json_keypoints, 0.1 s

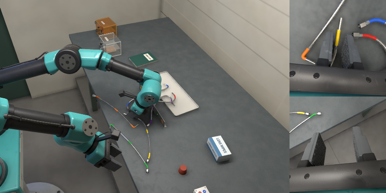R 524 -382 189, 65 -25 -71, -25 -96 11, 50. L 682 -49 28, -36 30 -88, 65 76 0, 19. Camera 429 -876 953, 26 68 -69, 95 -32 4
{"right": {"points": [445.9, -352.1, 275.1, 533.1, -348.1, 185.7, 515.9, -415.3, 193.1]}, "left": {"points": [725.1, -84.9, 134.4, 695.0, -33.9, 28.3, 669.9, -63.4, 28.2]}}

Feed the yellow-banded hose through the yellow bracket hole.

{"right": {"points": [446.1, -352.1, 275.1, 533.2, -348.1, 185.7, 516.0, -415.3, 193.1]}, "left": {"points": [725.4, -85.3, 125.5, 694.6, -35.0, 19.3, 670.8, -63.1, 19.3]}}
